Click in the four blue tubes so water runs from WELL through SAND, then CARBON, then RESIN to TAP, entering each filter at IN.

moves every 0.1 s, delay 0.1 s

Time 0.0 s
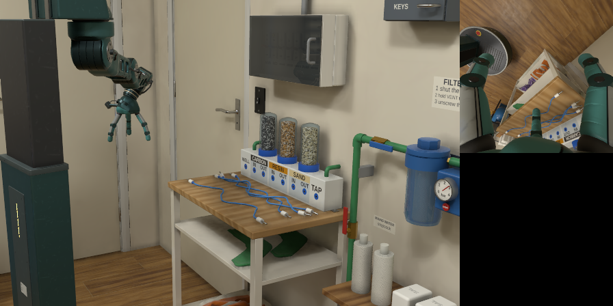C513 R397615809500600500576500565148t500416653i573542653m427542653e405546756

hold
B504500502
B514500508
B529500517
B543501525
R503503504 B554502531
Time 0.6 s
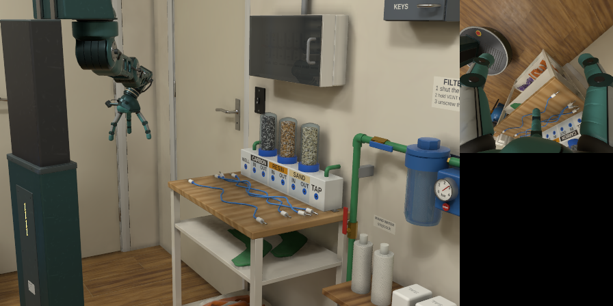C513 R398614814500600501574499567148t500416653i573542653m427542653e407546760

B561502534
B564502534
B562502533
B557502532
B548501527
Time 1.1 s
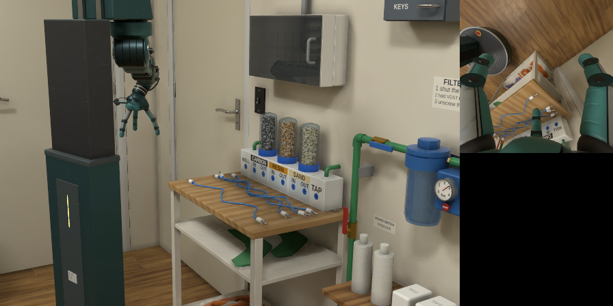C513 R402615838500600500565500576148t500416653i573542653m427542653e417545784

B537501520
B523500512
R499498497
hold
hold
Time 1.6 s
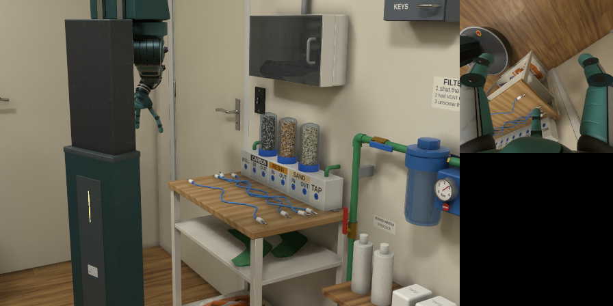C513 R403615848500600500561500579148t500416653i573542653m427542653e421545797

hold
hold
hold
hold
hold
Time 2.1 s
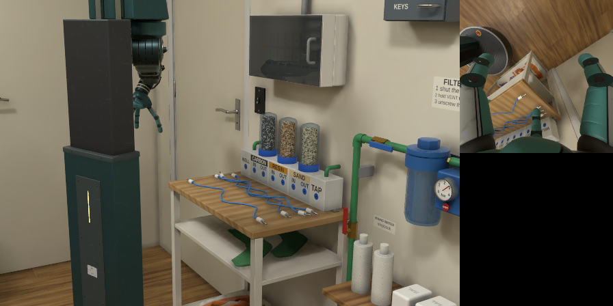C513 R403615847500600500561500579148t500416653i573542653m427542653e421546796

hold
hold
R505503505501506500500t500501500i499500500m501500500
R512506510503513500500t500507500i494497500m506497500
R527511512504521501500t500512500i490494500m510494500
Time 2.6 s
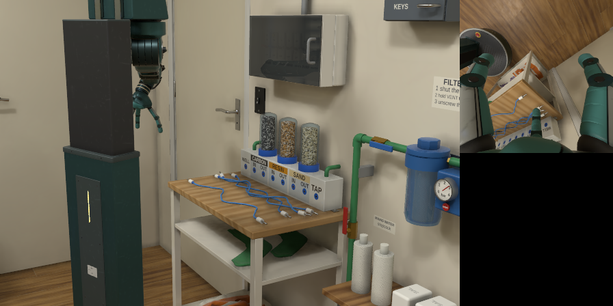C513 R404616848500600501565499576148t500417653i572542653m428542653e422546796

R541516511505526502500t500511500i490494500m510494500
R554518507504528502500t500508500i491495500m509495500
R560519503503528502500t500506500i491495500m509495500
R562519499503528502500t500505500i491495500m509495500
R562519494503528501500t500505500i491495500m509495500
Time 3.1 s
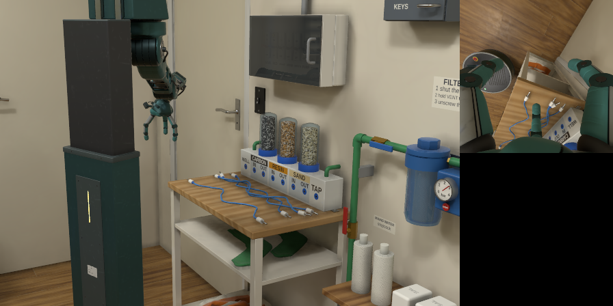C513 R428624853499600508592498538116t500432653i557533653m443533653e436564790

R561518489502528501500t500507500i491495500m509495500
R560517485502528502500t500508500i490494500m510494500
R559517481502528502500t500508500i490494500m510494500
R558517478502528502500t500508500i490494500m510494500
R555516476503529502500t500508500i490494500m510494500
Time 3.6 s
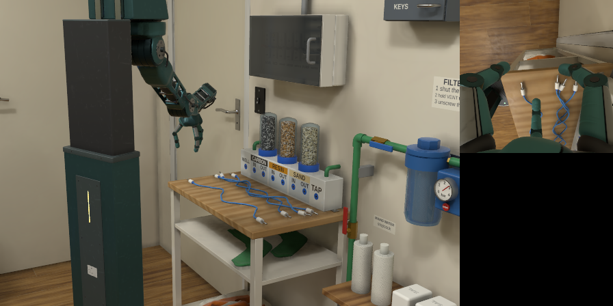C513 R459633846501599511599501488088t500443653i543525653m457525653e453579777

R551514474503529503500t500508500i491495500m509495500
R541511476502526503500t500509500i495497500m505497500
R531508481502522502500t500512500i497498500m503498500
R519505487502517501500t500501499i497499499m503499499
R510503493501512501500t500511497i484491495m516491495
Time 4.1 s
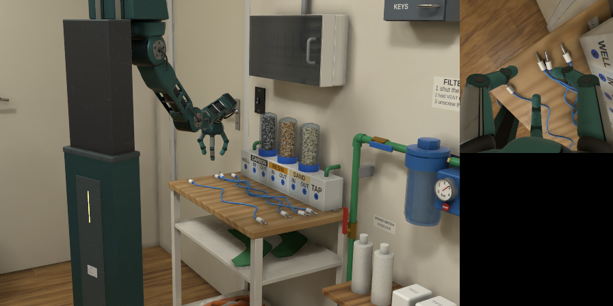C513 R481639835501599515584507446063t500457653i533519653m467519653e460590762

R503501497t500503500i499500500m501500500
R501500500500502500500t500504501
R500500500t500501501
hold
R500502500t500501500
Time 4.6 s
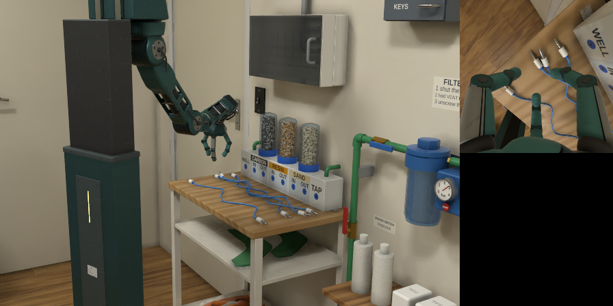C513 R483639834502599515579508439057t500462653i531518653m469518653e460592759

R499514501
R498527501
R498534502
R498532502
R499520501
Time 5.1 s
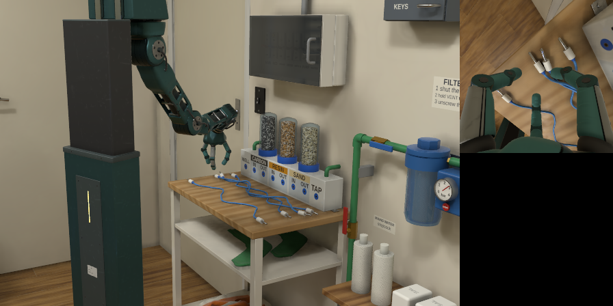C513 R482650834502599515579508439057t500463653i532518653m468518653e460592759

R500508500
hold
hold
R500499500
hold
Re499507499
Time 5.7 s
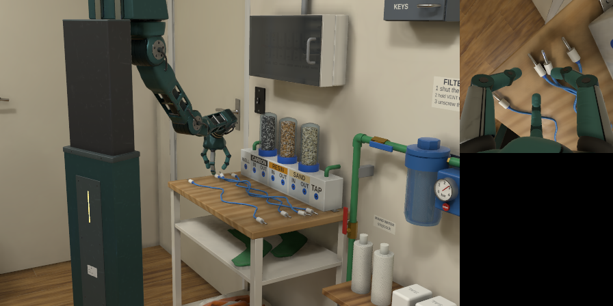C513 R482654834502599515579508439057t500463653i532518653m468518653e460592759

R500499500e499512499
Re499516499
Re499517500
Re499519500
Re500520501
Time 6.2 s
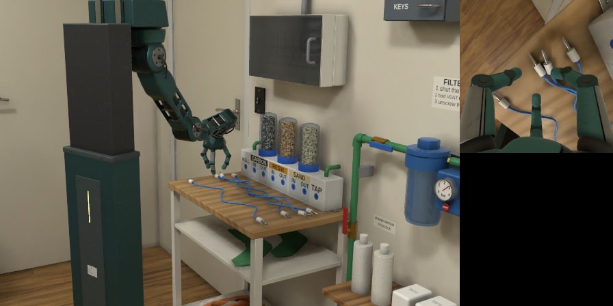C513 R482654834502599515579508439057t500463653i532518653m468518653e460598759

Re500520501
Re501519502
Re501517502
R500500501e501514502
Re500511502
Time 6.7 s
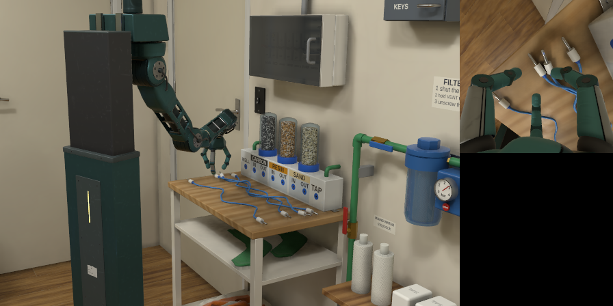C513 R482654834502599515579508439057t500463653i532518653m468518653e460608759

hold
R500501500
R500501500
hold
hold
R495503505497496501500
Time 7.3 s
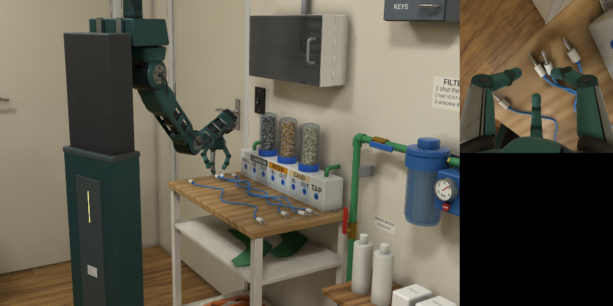C513 R482654835502599515579508439057t500463653i532518653m468518653e460610760

R491506510494491502500
R489508513492488503500
R490509511492489503500
R493510507
R498513502
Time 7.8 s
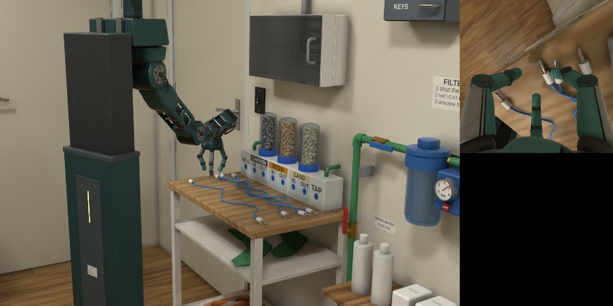C513 R478657839497600505586505450057t500463653i532518653m468518653e463602769

R501513498500501500500
R503511497
R504507495
R505503493
R502501492500498500500
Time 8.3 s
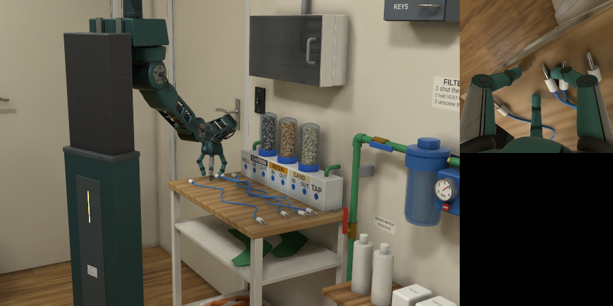C513 R478662838496600504587505451057t500463653i532518653m468518653e463601770

R498501492500496500500
R495500490502493500500
R495500489505491500500m499501500
R498499488505491499500m498501500
R501499488504493499500
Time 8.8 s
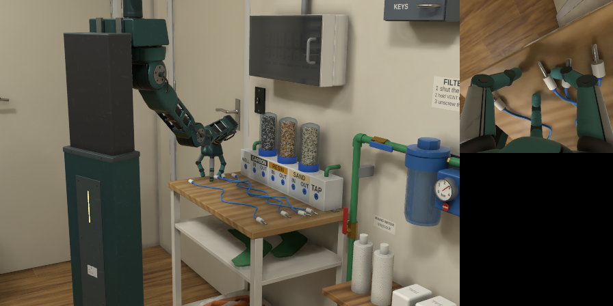C513 R478662834496600507591506459057t500463653i532518653m469518652e462605766

R502499492503496499500
hold
hold
hold
R503500499502497500500t500505500i495497500m504498500
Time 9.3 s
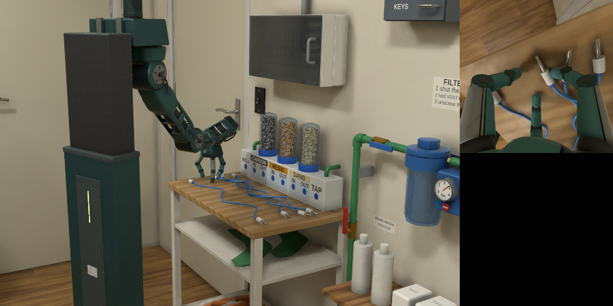C513 R478662830497599511594507465058t500463653i532519653m467519652e461609762

R506500497505495500500
R508500496504496500500t500505500i495497500m504498500
R508501497t500505500i495497500m504498500
R506501501t500505500i495497500m504498501
R504502502t500505500i495497500
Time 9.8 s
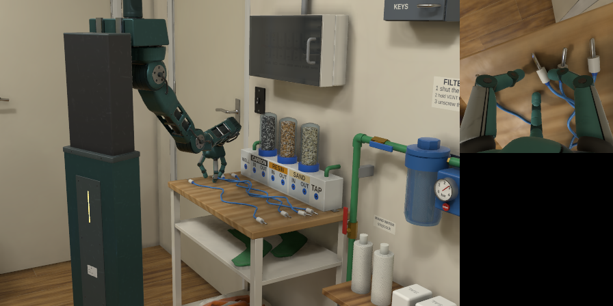C513 R481662829496599515595508470046t500469653i527515653m472516652e463609761

R502502503t500505500i495497500m504498500
R502502502t500505500i495497500m504498500
R502502502t500505500i495497500m504498500
Rt500505500i495497500m504498500
R501502501t500505500i495497500m503498501
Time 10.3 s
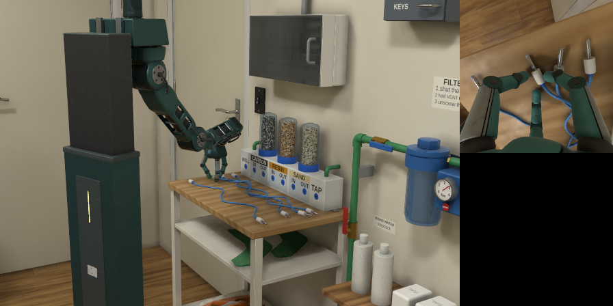C513 R482662830496599515595508470031t500477653i519511653m478513652e464607762

R500503501t500505500i495497500m503498501
R500504500t500505500i499499500m503498501
R500506500t500500499m504498500
R500507501t500499499i500500499m504498500
R500508501m503498501
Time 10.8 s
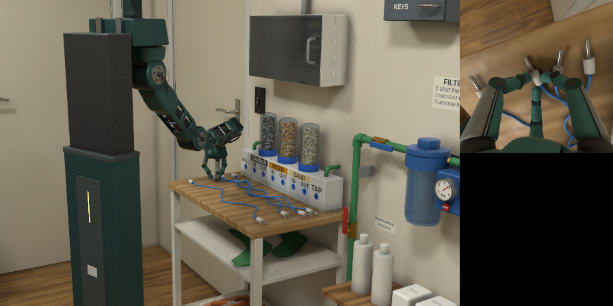C513 R482663830497599515595508470021t500481653i516509653m484509652e464607762

Rm502499501
R500508501t500507497i489494495m506497497
R500508502500500500500t500523488i471483480m523486483
Rt500535476i458476460m536479465
Rt500535474i455474454m538478459
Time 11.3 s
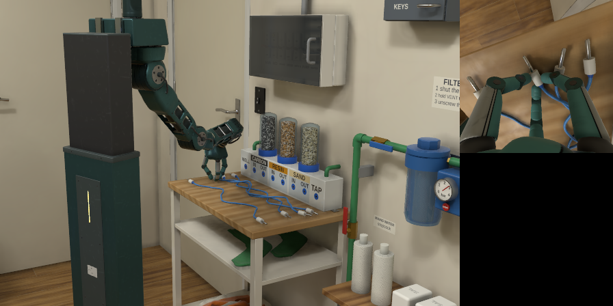C513 R483663830497599516595508470014t500484651i515509652m490506649e464607762

R499506500t500530477m536479462
Rt500526480m534481464
hold
R500505501499501500500
R502499500498506499500
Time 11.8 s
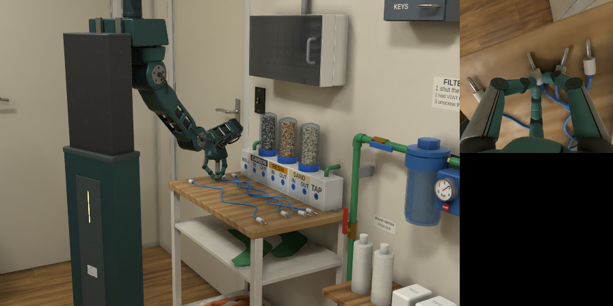C513 R483663830497599516595507470006t500492646i516509652m494503647e464607762

R505493499496512497500
R509488496494519495500
R512486492493525494500
R514488490493528493500
R514492489494529493500
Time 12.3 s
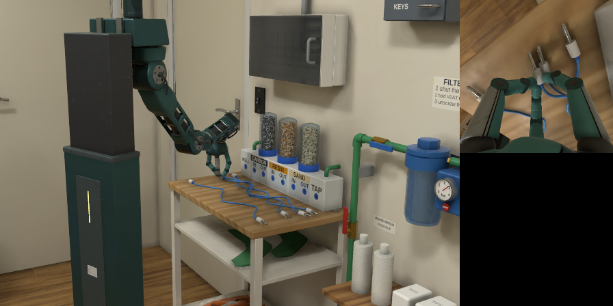C513 R487659828508599506582497443005t500492646i517510653m495503647e461610760

R513494490495529493500
R512495491497529494500
R512495492498529494500
R512495492500530494500
R512495493501530494500
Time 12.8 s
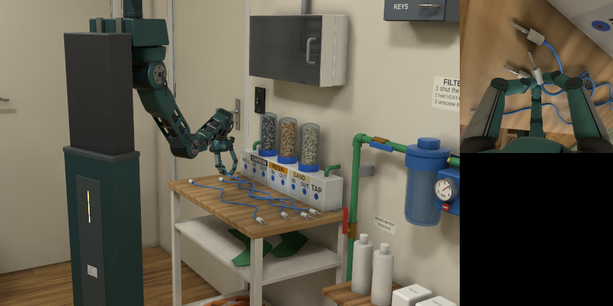C513 R494656823519598493542485410005t500492646i517510653m495503647e458613757

R512496494502529494500
R512497496504529494500
R511498497505528494500
R510498499505525494500
R510499501505522495500
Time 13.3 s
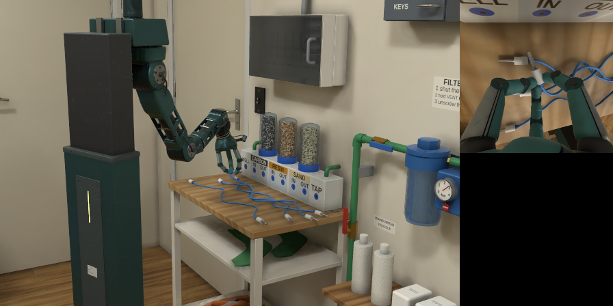C513 R501654821523597488491490401005t500492646i517510653m495503647e455616755

R507501501504517496500
R505503502502512497500
R502502501501506498500
hold
hold
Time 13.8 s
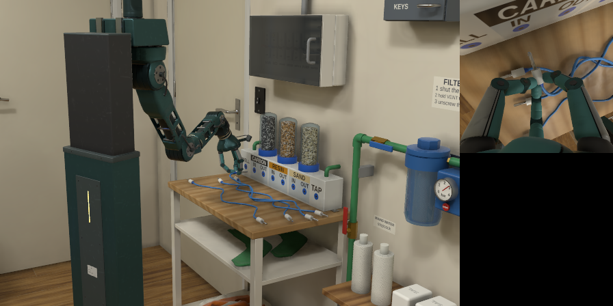C513 R504655821525596487468496405005t500493646i517510653m495503647e453616756

hold
hold
R508500504501500498500
R516499508502500496500
R517499509
R513499507
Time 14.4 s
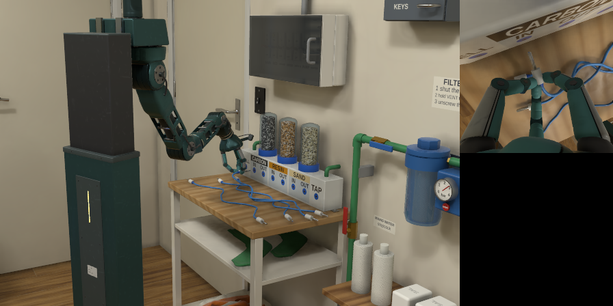C513 R508654824529595489468499405005t500493646i517510653m495503647e454615757

R509500505
R507500504
R506500503
R505500503
R504499502
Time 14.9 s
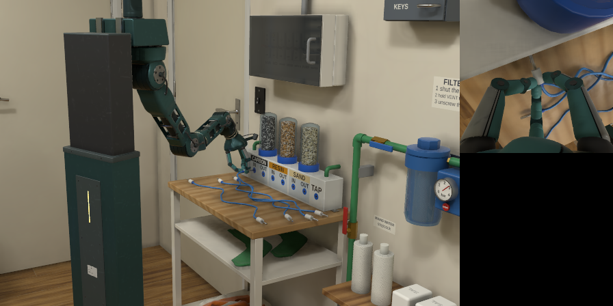C513 R512654826529595489468499405005t500493646i517510653m495503647e457612759

Rt500525481i453473452
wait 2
R502500500
R504500502
R505499503501500498500
R506499503503499495500
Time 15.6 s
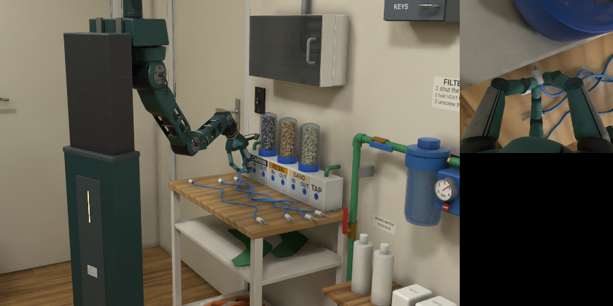C513 R513654827529595489468498405005t500493646i517510653m495503647e458611760

R507499503505498492500
R507499503506497489500
R507498504508496486500
R508497504508496485500
R512497506508496486500
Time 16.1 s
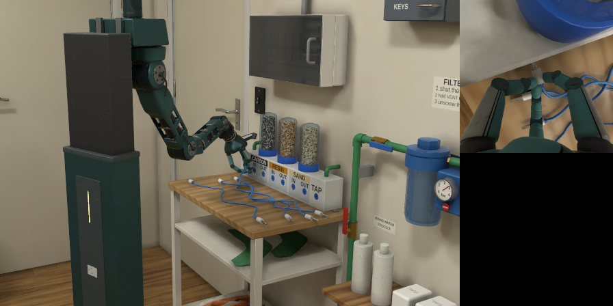C513 R514655827541591497472510404005t500493646i517510653m495503646e454615756

R516497508506497489500
R520497510504498492500
R522496512
R517499507
R514498506
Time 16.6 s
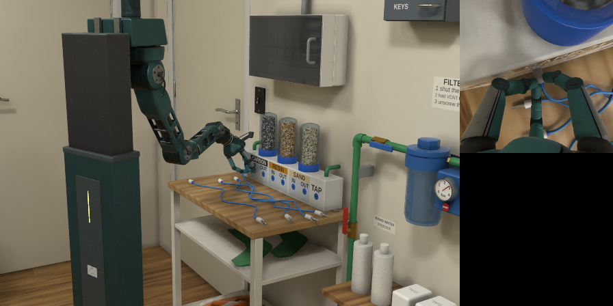C513 R517655829552585505477519405005t500494646i517510653m494503647e452618752

R509498503
R504498500
R500498499
R498498497
hold
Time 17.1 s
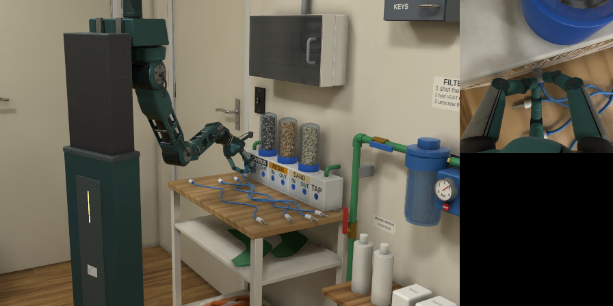C513 R517655829553585506478520405005t500493646i517510653m495503647e451619751

hold
R500498499m533481465
R501498499t500517489i460477467m525486478
R500498499t500499500i481489489m505497497
R499498498t500486506i500500499m488507505
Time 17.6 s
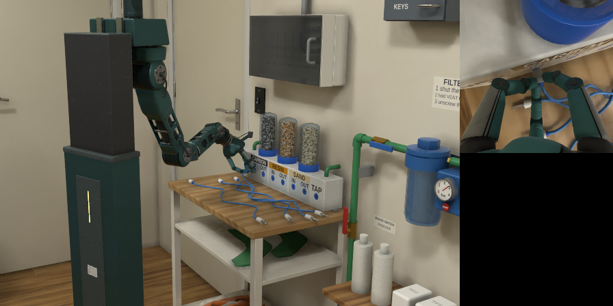C513 R517654829553584506478521405005t500493646i517510653m495503647e451619751

R496499497t500485506i502501499m485509506
R493500495i502501499m483510506
Ri502501499m486508504
R498500499m497502501
Rm502499499
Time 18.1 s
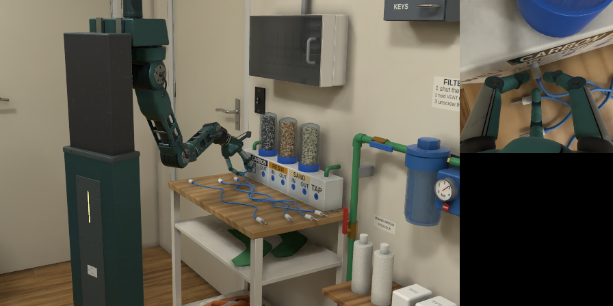C513 R515654827554584506478521405029t500478652i519511652m478512653e450620749

hold
R498499500t500496500i502501501m500500499
R493493498498496502500t500491500i507504501m494504500
R487487495494491505500t500486500i512507500m488507500
R486489493490486507500
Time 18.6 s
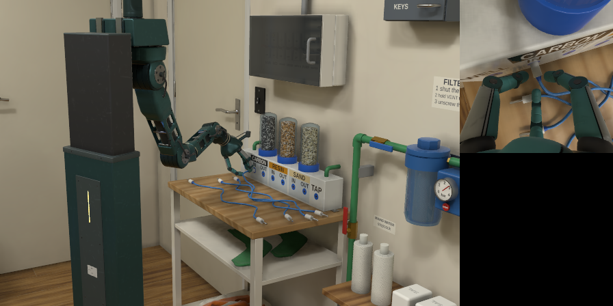C513 R514653827553585506480520404034t500474653i522513653m478513652e449620749

R488495493487482509500t500493500i507504500
R491501494486479509500
R494503496487477509500
R496506497488476508500
R497505499490476508500
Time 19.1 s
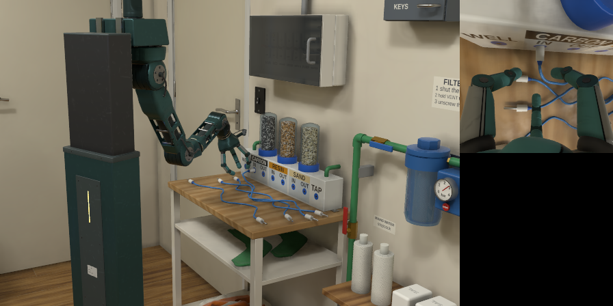C513 R508651824540592502511498401058t500463653i532519653m468519652e454618751

R498505500493476508500
R499504500495475509500
R499503501497475509500
R499501501498474509500
R499500501500474509500
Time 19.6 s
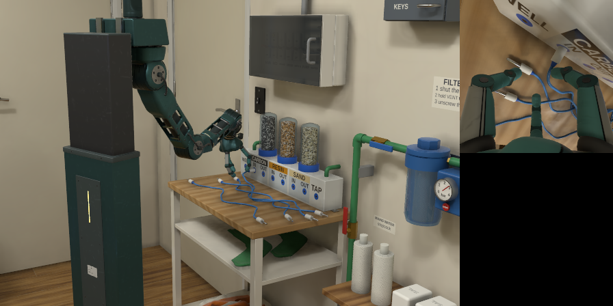C513 R506654824525597505554491416058t500463653i532519653m468519652e462613755

R498500504502475510500
R497500507503477509500
R496501509504478509500
R493502511503481508500
R491503512502485506500
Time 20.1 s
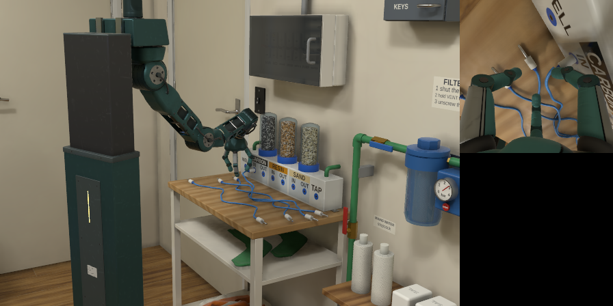C513 R507653822507599513582502443058t500462653i532519652m468519652e472606757

R490504513502489504500
hold
R489504514
Ri500500502
R488504515
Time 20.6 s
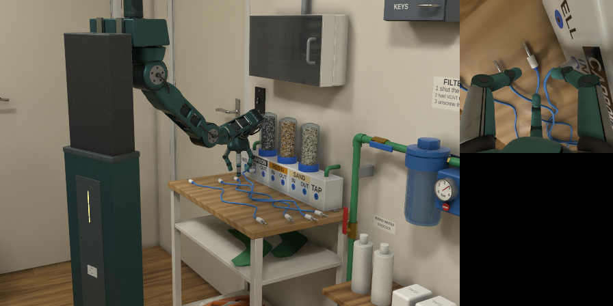C513 R507652821501599515587506451058t500463653i532519651m468519652e475603759

R486504517501496502500
R483504520
R481506523502496503500
R480509524502496503500
R482508522502495503500
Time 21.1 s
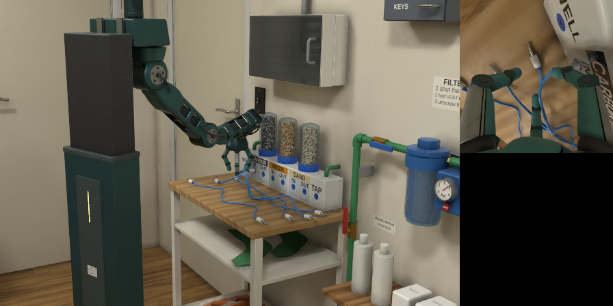C513 R505653823501599514585507448059t500462653i533519652m468519652e474603759

hold
hold
hold
Ri497498502
R484506520
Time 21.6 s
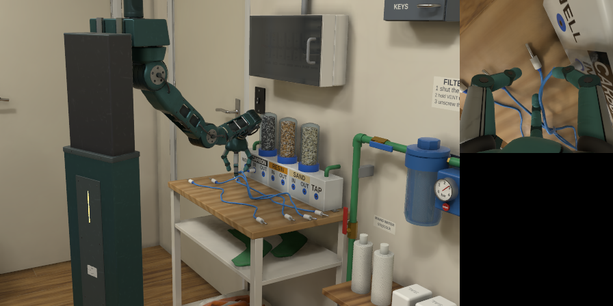C513 R505653823501599514584507446060t500462653i534520652m468519652e474603759

R482506525503492503500i496498502
R481507529
R481506529504491503500
R498503506499500500500i496498501 B500500500
hold
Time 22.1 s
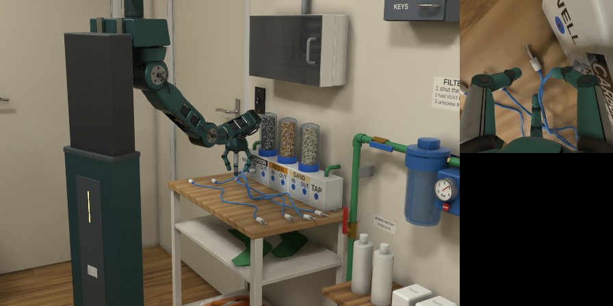C513 R505653824501599515583507445059t500462653i533519653m467519652e474603760

R494507509
R489508511500494502500i500500501
Ri500500501
R492507511
R493507511i499500501
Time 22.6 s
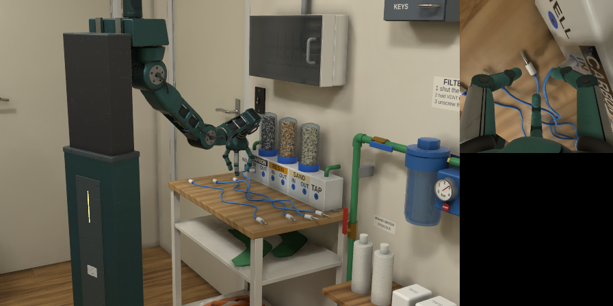C513 R507652822504599514581505442058t500462653i531518652m467519652e473604758

Ri500500501
hold
R493505509i501501501
R494503507
R493498506
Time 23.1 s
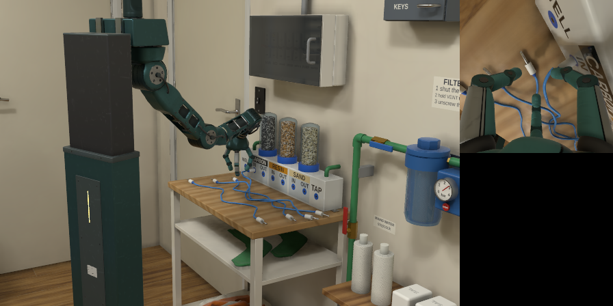C513 R507652822503599513582505443058t500462653i532518652m467519652e474604758

R492493506
R488492509502495502500
R487496507501495502500
R488499504502496502500
R491500502502497502500i500500499
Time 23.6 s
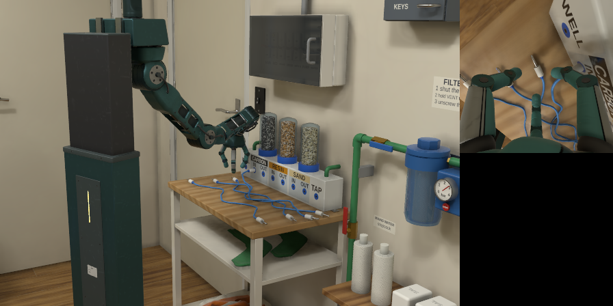C513 R502650825500599515585508448059t500462653i533519653m467519652e473604759

R495500501
R498500500500499501500
R499501501
hold
R499500501
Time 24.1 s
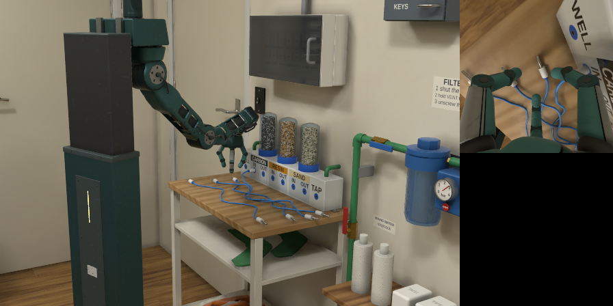C513 R500650825498599516586510450059t500462653i533519652m467519652e472605759

R499500500t500503500i498499500m502499500
R501505499500499499500t500505500i496498500m504498500
R504512498500499498500t500505500m504498500
R505516498499499497500t500505500i496498500m504498500
R505516498t500505500i496498500m504498500
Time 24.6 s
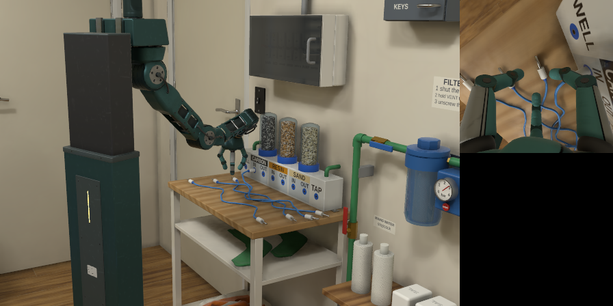C513 R501653825499599516586509451050t500467653i529517652m471517652e472605759

R504515499500500498500t500505500i496498500m504498500
R503516498t500505500i496498500m504498500
R501514499t500505500i496498500m504498500
R500510500t500505500i496498500m504498500
R500507501t500505500i496498500m504498500
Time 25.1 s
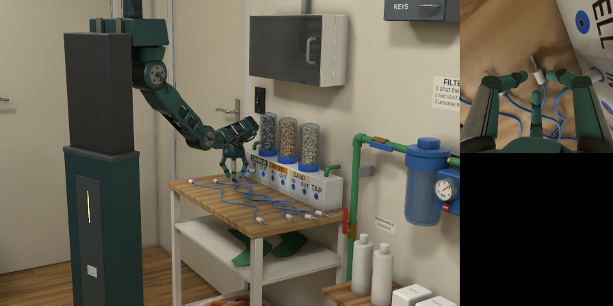C513 R502660824502599516587506451037t500475653i524514652m476514652e472605758

R500505500t500505500i496498500m504498500
R500503500t500505500i496498500m504498500
R500502500t500505500i496498500m504498500
R500503500t500505500i496498500m504498500
R500504500t500505500i496498500m504498500
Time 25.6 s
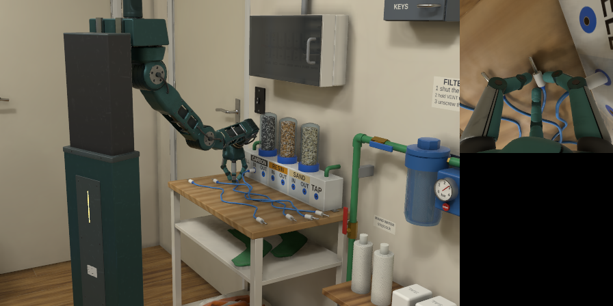C513 R502662824502599516587506451023t500483653i519511652m482510652e472605758

R500505500t500505500i496498500m503498501
R500506500t500500499i501500500m503499501
R500506500t500506497i492495496m505497498
R500507501t500522487i472484481m523487484
R500507501t500534476i458476462m536479467
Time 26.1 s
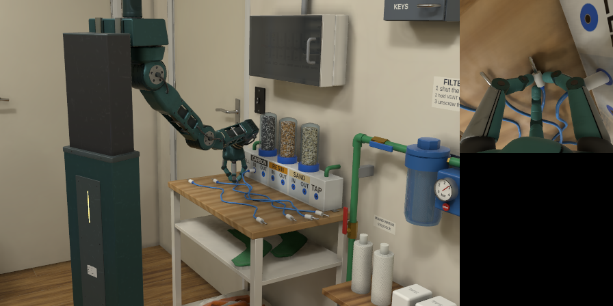C513 R502663824502599516587506451015t500488652i517510653m487507651e472605758

R499506501t500535472i454473453m539477460
Rt500532475i454473452m537479462
Rt500527478i454473454m535480464
Rt500525481m534481464
Ri453473453
